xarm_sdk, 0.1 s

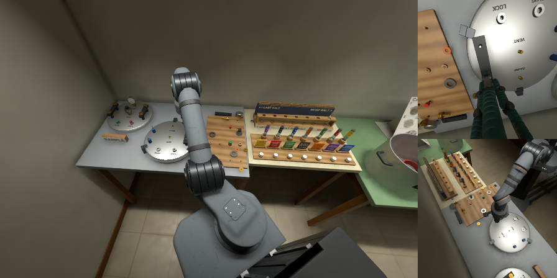R 661 -71 111, 0 0 -100, 2 100 0, 24. Base. Head -28 51. Camera 8 133 832, 55 -30 -78, -47 -88 0
arm.set_servo_cartesian([660.8, -70.7, 110.6, 179.8, 0.0, 178.9])
arm.set_gripper_position(161)
base.move(0.0, 0.0, 0.0)
head.move(-28.0, 51.1)

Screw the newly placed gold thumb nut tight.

arm.set_servo_cartesian([659.4, -70.9, 110.6, 180.3, -0.1, 167.7])
arm.set_gripper_position(96)
